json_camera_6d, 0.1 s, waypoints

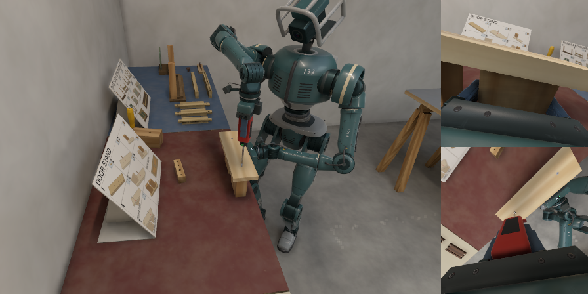R 88 -59 987, -4 82 57, 35 -52 78, 42. L 34 34 1254, -99 7 -15, -16 -57 80, 100. Base. Camera 822, 3 -82 -58
{"right": {"position": [0.088, -0.059, 0.987], "rotation": [-0.936, -0.232, 0.267, 0.351, -0.524, 0.776], "gripper": 0.042}, "left": {"position": [0.034, 0.034, 1.254], "rotation": [0.034, -0.816, -0.577, -0.162, -0.574, 0.803], "gripper": 0.100}, "base": [0.000, 0.000, 0.000]}

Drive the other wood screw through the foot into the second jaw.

{"right": {"position": [0.088, -0.046, 0.996], "rotation": [-0.935, -0.234, 0.268, 0.354, -0.530, 0.771], "gripper": 0.032}, "left": {"position": [0.035, 0.038, 1.256], "rotation": [0.030, -0.825, -0.564, -0.165, -0.561, 0.811], "gripper": 0.090}, "base": [0.000, 0.000, 0.000]}
